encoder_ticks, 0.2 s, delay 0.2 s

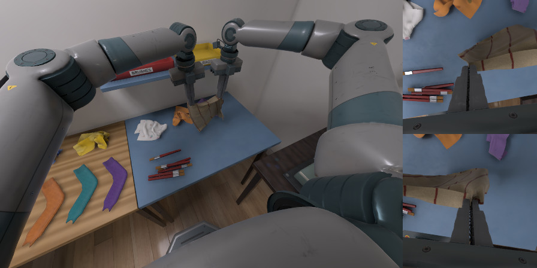R joints 110 52 -106 96 102 -83 39, 636 -346 266, 5 7 -100, 5 -100 -6, 3. L joints 99 -9 -91 64 97 -87 75, 631 -190 268, 5 -7 -100, 3 -100 7, 1. Torso joints 709. Base. Head -23 49. Camera 128 -33 651, 60 -25 -76, -38 -92 0
3294,2642,838,3135,3213,1099,2489,3,3177,1950,1016,2780,3156,1056,2901,1,709,0,0,2048,1791,2607

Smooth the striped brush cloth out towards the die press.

3279,2637,836,3125,3205,1111,2485,0,3165,1947,1011,2767,3147,1064,2890,0,709,0,0,2048,1791,2607
